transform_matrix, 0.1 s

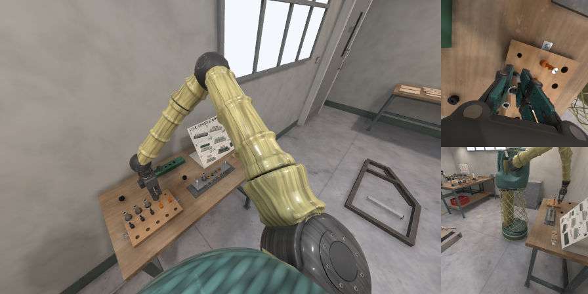R 685 -92 906, -1 0 -100, -100 -3 1, 17. Base. Camera 115 -57 1607, 57 -51 -64, -66 -75 0
matrix: 0.029 -1.000 -0.005 0.685 -1.000 -0.029 0.002 -0.092 -0.002 0.005 -1.000 0.906; gripper: 0.017
base: 0.000 0.000 0.000

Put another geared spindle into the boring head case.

matrix: 0.029 -1.000 -0.007 0.683 -1.000 -0.029 0.002 -0.101 -0.002 0.007 -1.000 0.948; gripper: 0.000
